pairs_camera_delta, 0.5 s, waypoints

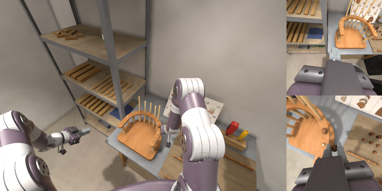R 151 238 857, 0 36 93, 100 -1 1, 21. L -341 218 788, 53 -1 85, 75 48 -46, 0. Base. Camera 1774, 0 -73 -69

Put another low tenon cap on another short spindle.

R: position x=-46 y=-5 z=+18 rotation rx=+0.2 ry=-5.1 rz=-4.3 grip=-21 | L: position x=+0 y=+0 z=+0 rotation rx=+0.0 ry=+0.0 rz=+0.1 grip=+1 | base forward=+0 left=+0 turn_left=+0.0
